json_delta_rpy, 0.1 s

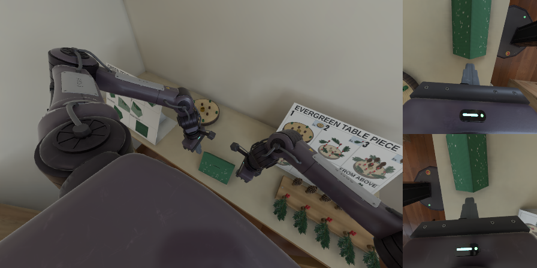R 396 106 84, -4 20 -98, 98 22 0, 0. L 352 303 84, 4 -20 -98, -98 -21 0, 0. Base. Camera 108 53 719, 42 40 -82, 69 -72 0

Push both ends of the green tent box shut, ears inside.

{"right": {"position": {"x": -1.1, "y": -1.1, "z": 8.5}}, "left": {"position": {"x": -1.6, "y": 1.1, "z": 7.8}}}
